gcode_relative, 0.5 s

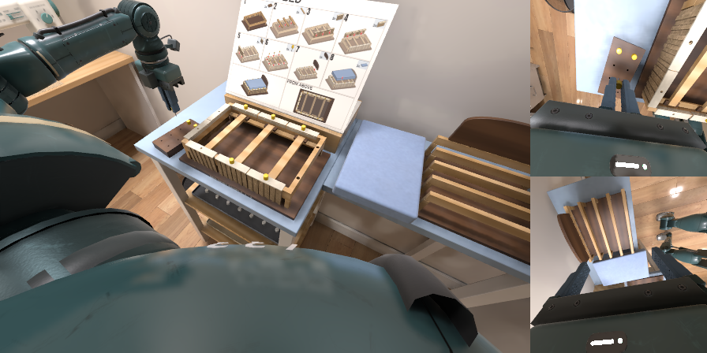R 548 -258 350, 0 -1 -100, -100 0 0, 110. L 411 545 114, 0 1 -100, 0 -100 -1, 10. Base. Head 31 52. Camera 94 39 461, 53 32 -78, 52 -85 0

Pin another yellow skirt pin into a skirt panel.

T2 G91 G1 X-30.2 Y-73.8 Z26.5 A0.0 B0.0 C0.0 S0.4
